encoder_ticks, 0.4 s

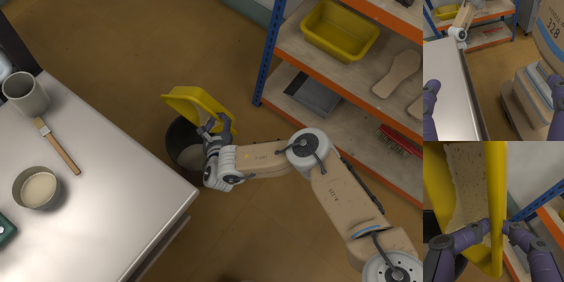R joints 77 39 -105 73 -32 -76 -149, 576 -503 523, 59 -71 -39, -50 -70 52, 0, tips 0 -8 145, 0 7 145. L joints 109 38 -55 91 -84 49 146, 383 103 903, -27 -80 -54, -94 33 -1, 126, tips 0 75 146, 0 -74 147. Torso joints 196. Camera 278 -80 1516, 24 -33 -91, -78 -62 1
2921,2495,848,2884,1687,1185,355,0,0,-8,145,0,7,145,3283,2478,1422,3079,1096,2604,3714,126,0,75,146,0,-74,147,196

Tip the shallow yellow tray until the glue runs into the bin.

2887,2550,1020,2836,1618,1320,398,0,0,12,133,0,-22,127,3283,2478,1421,3079,1096,2604,3714,126,0,75,146,0,-74,147,196
